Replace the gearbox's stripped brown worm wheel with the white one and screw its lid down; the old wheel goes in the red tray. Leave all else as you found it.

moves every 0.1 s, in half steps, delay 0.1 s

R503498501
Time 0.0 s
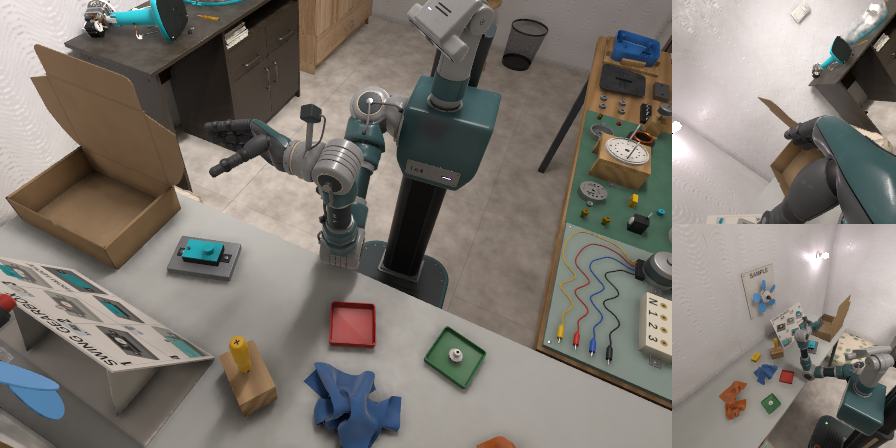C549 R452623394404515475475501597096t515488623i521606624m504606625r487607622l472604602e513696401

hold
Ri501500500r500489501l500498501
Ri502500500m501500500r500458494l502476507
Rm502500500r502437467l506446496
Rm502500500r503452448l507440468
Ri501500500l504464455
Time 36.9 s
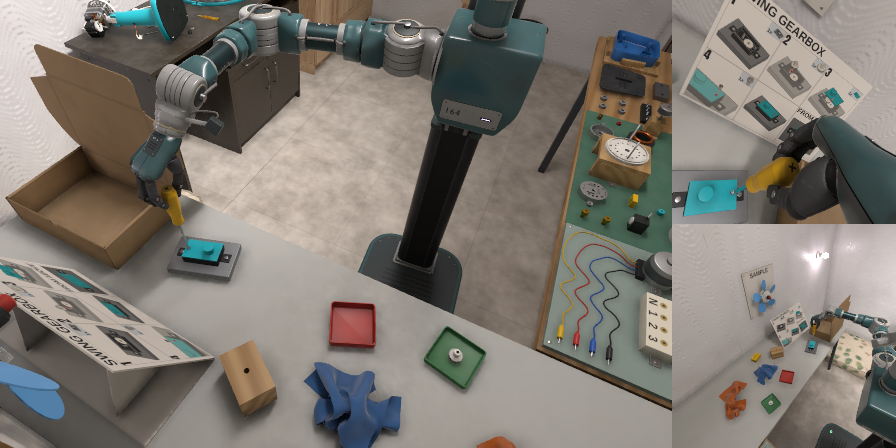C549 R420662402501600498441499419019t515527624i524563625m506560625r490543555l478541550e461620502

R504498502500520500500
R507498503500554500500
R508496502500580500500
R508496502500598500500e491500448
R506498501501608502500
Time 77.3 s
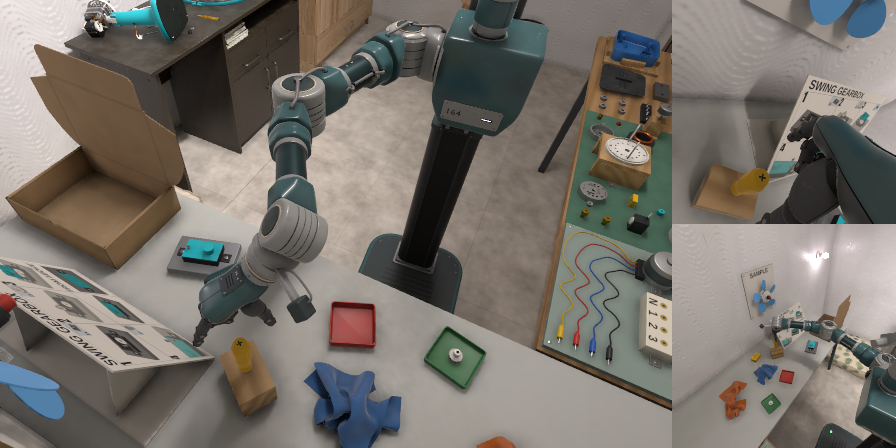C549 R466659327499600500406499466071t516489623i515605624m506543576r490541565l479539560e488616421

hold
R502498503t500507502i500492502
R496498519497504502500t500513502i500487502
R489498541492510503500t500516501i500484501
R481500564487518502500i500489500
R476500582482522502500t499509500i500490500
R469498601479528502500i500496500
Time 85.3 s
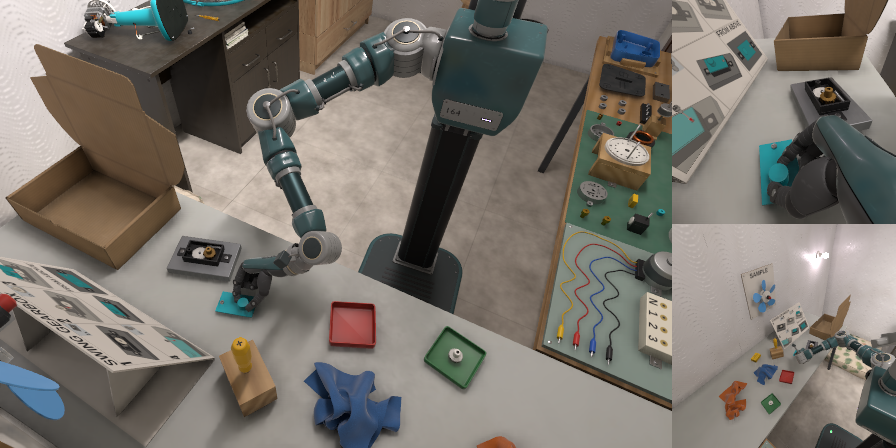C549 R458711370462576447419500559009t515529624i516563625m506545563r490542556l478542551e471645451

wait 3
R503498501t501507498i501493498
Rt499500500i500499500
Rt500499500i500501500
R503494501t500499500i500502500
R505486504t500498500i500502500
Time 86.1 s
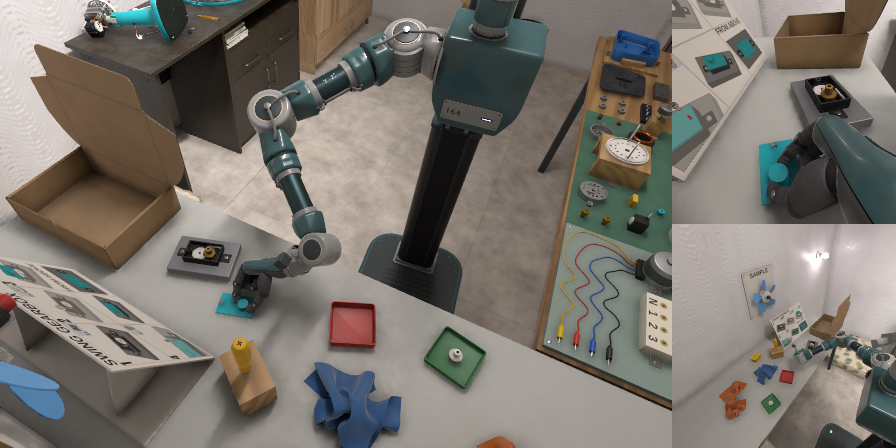C549 R458712370462576447419500559012t516527624i516564626m506545563r490542556l478542551e471645451

R507476510t500497500i500502500e491478504
R508464516t500492500i500508500m500499504r500500503l501498502e488468503
R508452519t500490500i500511500m500500506r500499504l501497503e485468510
R500442524i499509500m500500506r500497504l500498505
R490434531m500500506r500499505
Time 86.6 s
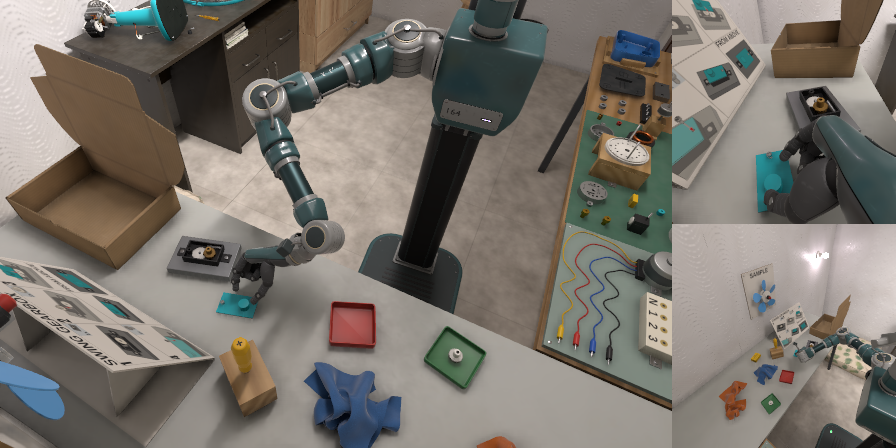C549 R459704374462576447419500559026t515518624i516575626m506544568r490541559l479539554e468640453

R479424543500502500500m500499505r500500504l500499503
R469426555r500501503l501500502
R457444573r500500502l501500502
R449470585r500500502
R449496585500502500500l500500501
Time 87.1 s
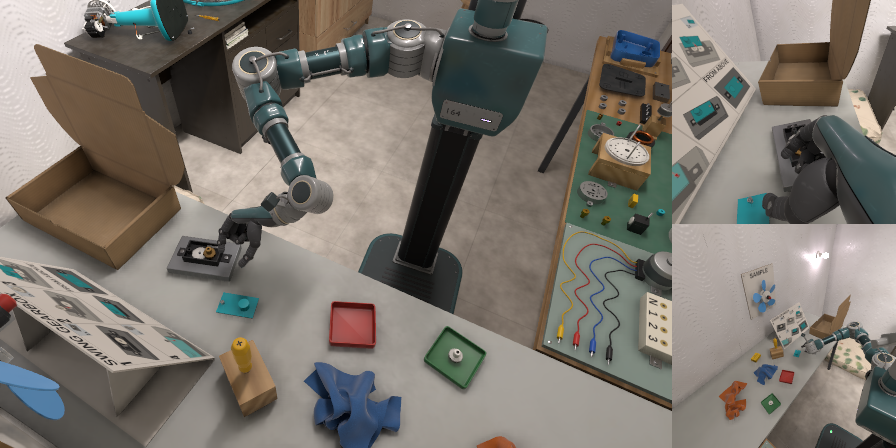C549 R451687388462576448419500559029t516516624i515577626m506543574r490540565l479539558e462630468

R454514575l500500501
R465526558
R473528545
R484522533
R489514522
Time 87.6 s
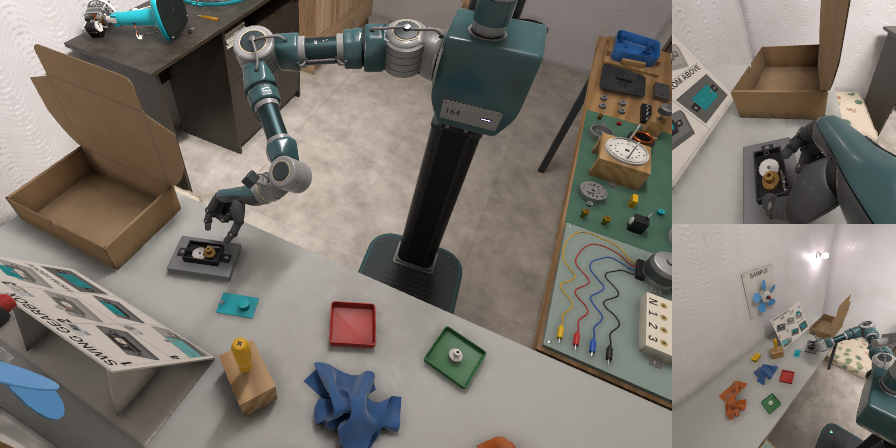C549 R440692405462576448420500560029t515516624i515577626m506543574r490541566l479539559e460628487

R496508512
hold
hold
hold
R498506494t499505500i500494500
R495516489
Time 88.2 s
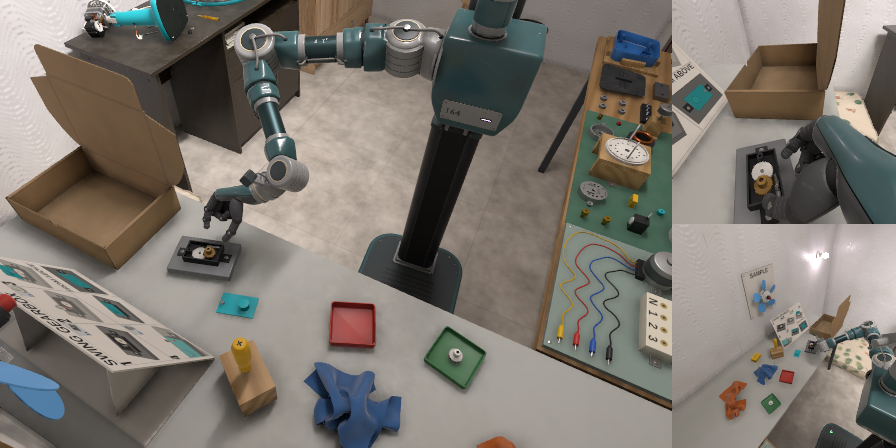C549 R439694407462576448420500560029t515516624i515577626m506543574r490541566l479539559e460628490

R490524485t500505500i500494500
R488528482t500504500i500493500
R489528483501502502500t500504500i500493500
R490524485t500504500i500493499
R492516488500500500500t500504500i500493500
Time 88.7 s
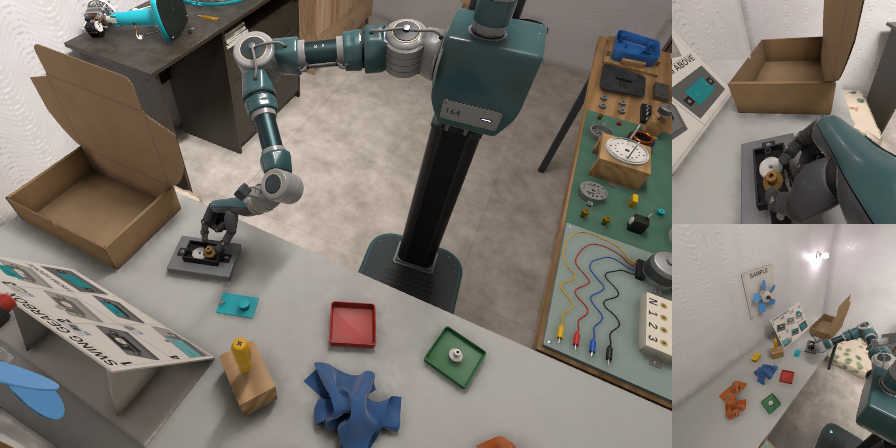C549 R436700403461576449420500560017t515523624i515567626m506543574r490541566l479539559e460630485

R495510493t500504500i501494500
R501504497t500504500i501495500
Rt500505500i501494500
Rt500505500i500494500
Rt500505500i500499499
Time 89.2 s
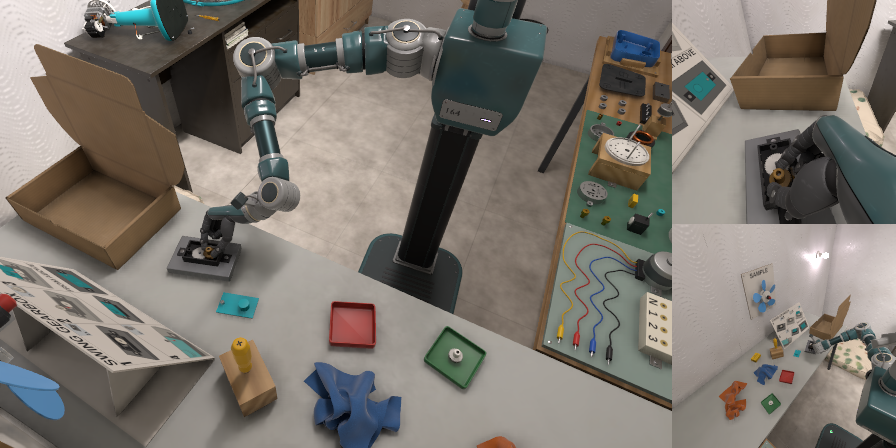C549 R434703401461577449420500560007t515529624i516558626m506543574r490541566l479539559e460632482

Rt500505500i500500499
Rt500502499i501493498
Rt500505498i502488497m500500499r500500499l500501499
Rt501509497i503484495m500500497r500500497l501500497
Rt501511497l501500497
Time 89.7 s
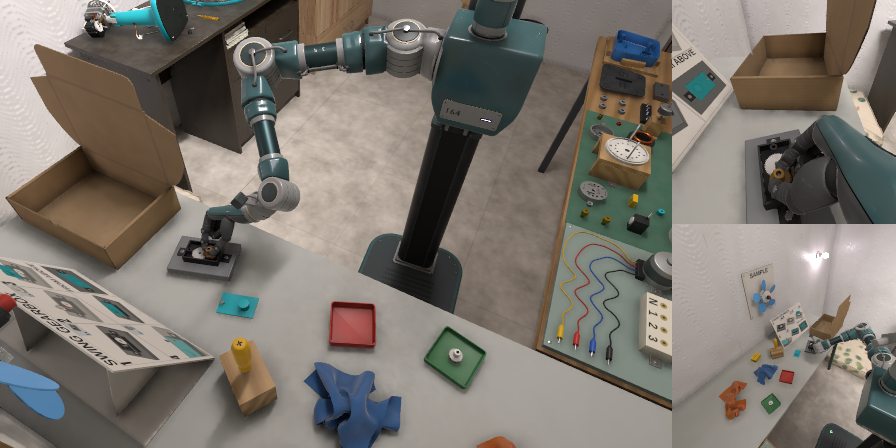C549 R434703401461577449420500560002t515532624i516557626m506543574r490541566l479539559e460632482

Rm500500497r500500497l501500497
Rm500500497r499500497l500500497
Rm500500497
Rm500500497r500500497l500501498
hold
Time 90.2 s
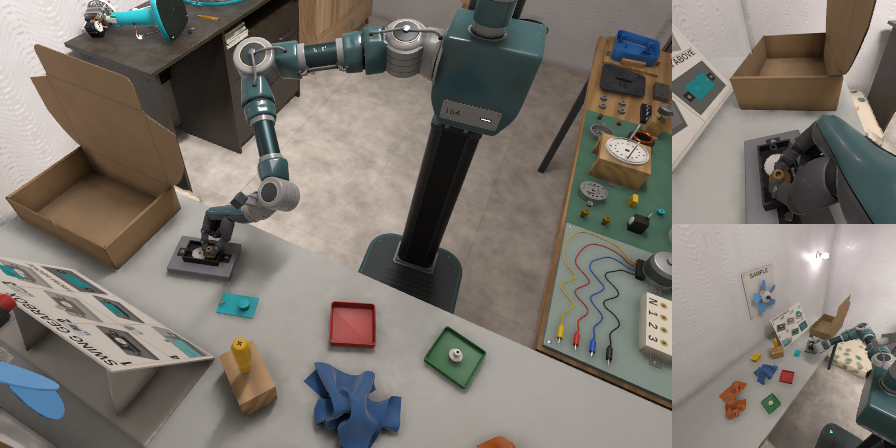C549 R434703401461577449420500560002t515533624i517556626m506543568r490540560l479539554e460632482

R503488501t502511497m500500497r500501497l500501498
R503474501
R504458499
R511452498m500501498r500501499l500501499
R533460487500496500500e498484494
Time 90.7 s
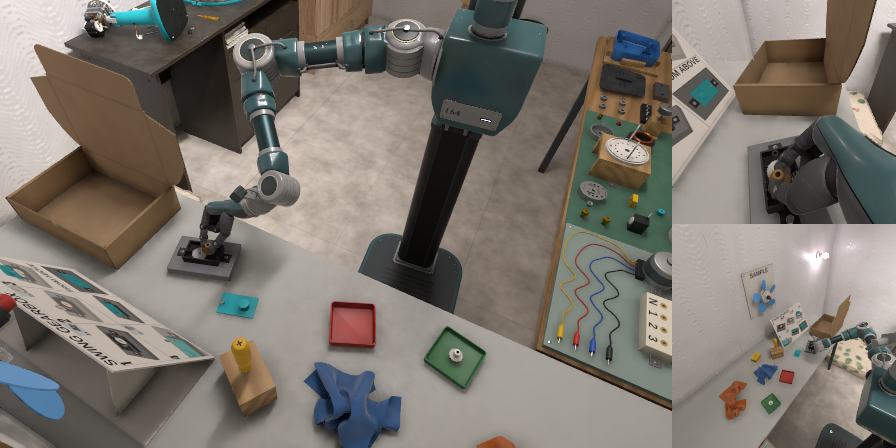C549 R435697400461577449420500560002t515532624i517555626m506543565r490541557l478540552e460630484

R556476476500490500500
R580492465501488502500m500501499r499501499
R596502459501486502500
R608506453500484500500
R614508451500482500500
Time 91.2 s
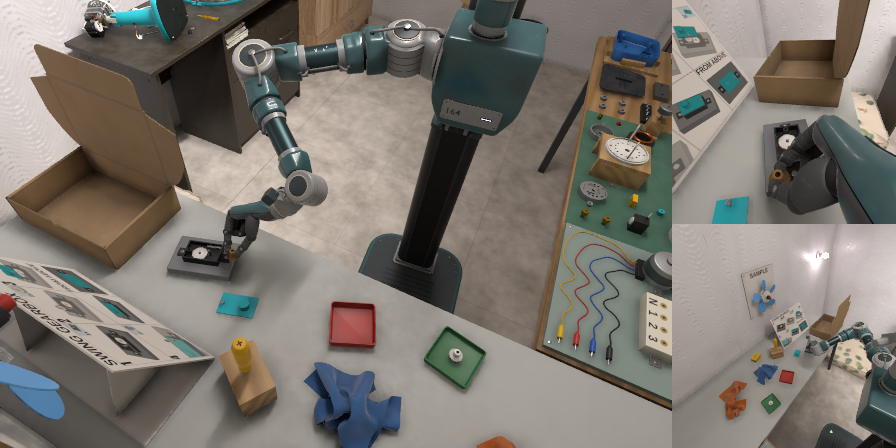C549 R453693392466577445415499552003t515532624i517555626m506545563r489543556l478541551e460630477

R618508449500482500500
R618508449500482500500e526520417
R619508448500482500500e531500404
R619508448500482500500t503512497i501488496e538476392
R615508448500482500500e549456384
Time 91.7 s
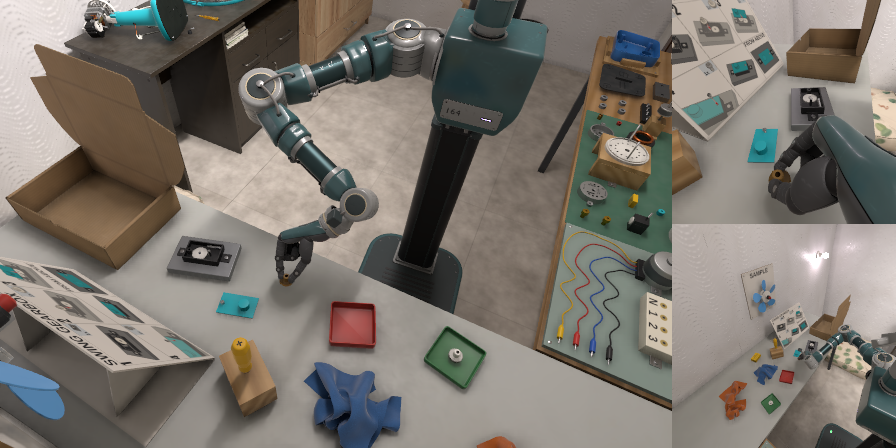C549 R485696378476577441407500537003t515532624i517555626m506545563r489543556l478541551e466635455

R610506452500482500500e557452391
R599504457500484500500e555474414
R586506463500486500500e554484430
R572506470502490499500e548486443
R559502477502492499500e541492457
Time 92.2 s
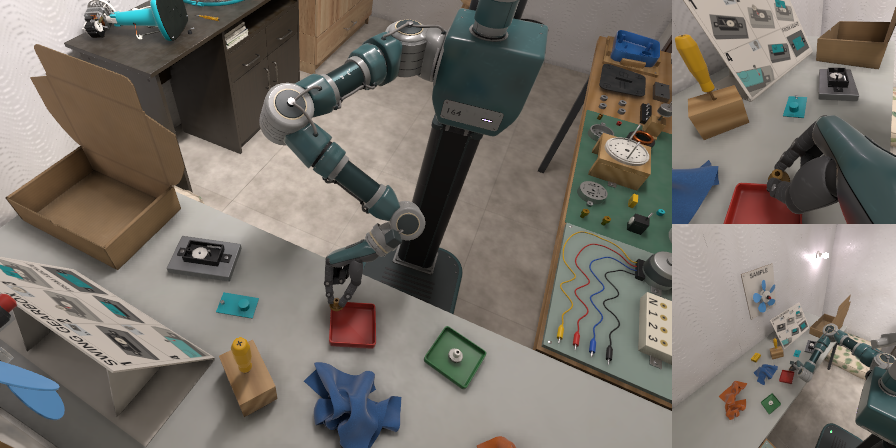C549 R511698366484576437403499524003t517533625i516556626m506545563r489543556l478541551e481627429

R544500482500494500500t500511496e528500474
R531502489499494498500e518500483
R517502493e507502493
R506498498
hold
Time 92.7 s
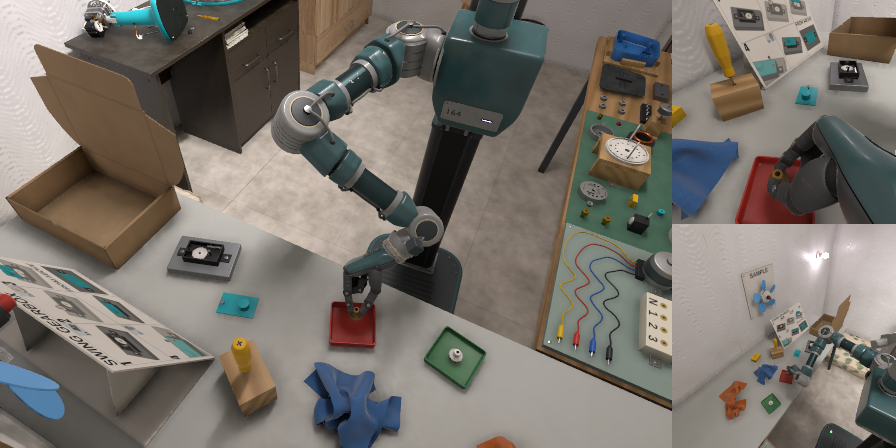C549 R519699362488577437402500519003t517532624i516555626m506545563r489543556l478541551e488626421

hold
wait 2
R504508502
R504518502
R502528503
R502532503
